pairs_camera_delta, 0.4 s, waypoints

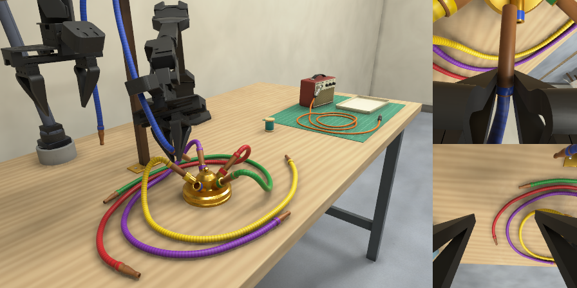R -265 -68 556, -1 92 40, 61 -31 73, 66. L -82 23 617, 14 97 -21, 92 -20 -35, 10. Camera 378, -4 -92 -39

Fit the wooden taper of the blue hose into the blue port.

L: position x=+13 y=+35 z=-22 rotation rx=+0.4 ry=-3.4 rz=+1.0 grip=-4
